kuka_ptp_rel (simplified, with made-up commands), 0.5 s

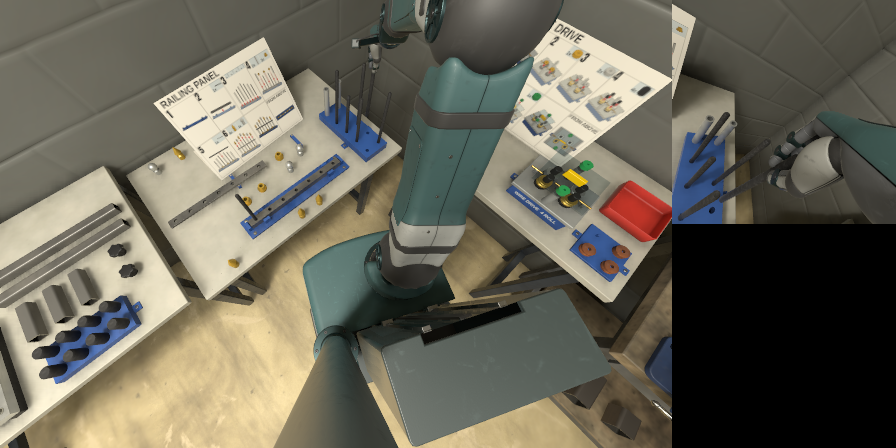R joints 16 18 107 14 -1, 623 -143 315, 7 -3 -100, 97 -25 7, 2, tips 16 36 124, 24 53 125, 6 54 125. Torso joints 648. Base. Camera -6 157 814, 35 -10 -93, -28 -96 0

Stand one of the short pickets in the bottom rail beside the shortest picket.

PTP_REL {A1 -6.53, A2 -12.61, A3 8.51, A4 -4.17, A5 -2.83}
GRIP(0.0)
